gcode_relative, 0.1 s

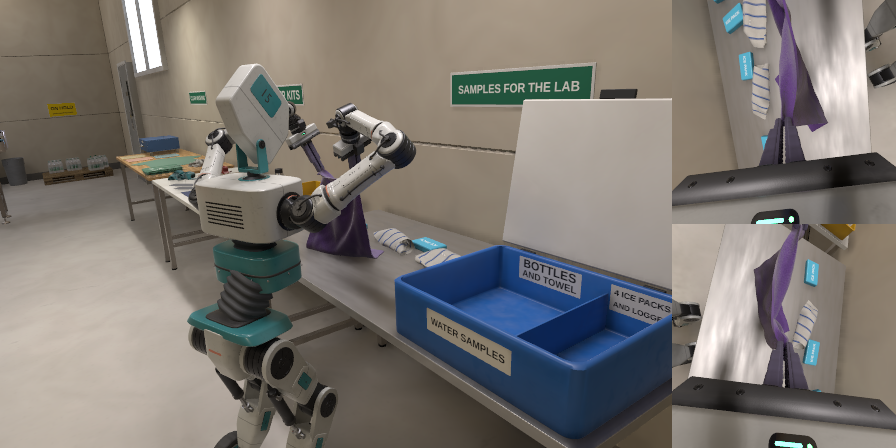R 422 -147 361, 45 23 -86, 87 -32 37, 5. L 513 101 360, 29 -29 -91, -87 32 -38, 5. Base. Camera -962 -1156 687, 75 60 -28, 61 -79 -7

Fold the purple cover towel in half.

T1 G91 G1 X0.0 Y0.0 Z0.0 A0.0 B0.0 C0.0 S2.2
T2 G91 G1 X0.0 Y0.0 Z0.0 A0.0 B0.0 C0.0 S3.4
